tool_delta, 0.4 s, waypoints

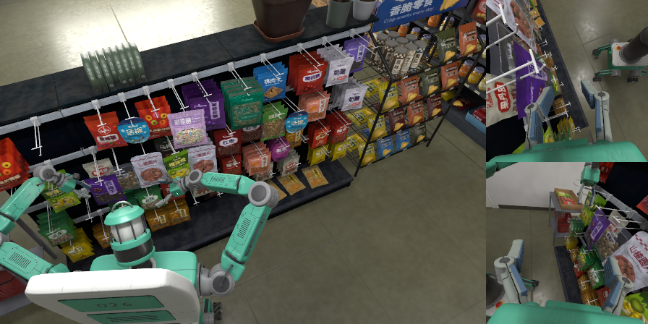R -419 1296 920, -92 39 -6, -7 0 100, 116. L -780 1345 970, 54 83 14, 25 -1 -97, 48. Base. Camera 2389, -1 76 65, 100 2 0

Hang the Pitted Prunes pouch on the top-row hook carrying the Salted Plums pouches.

R510510526506497498500 L485397492500498502500 B500500500
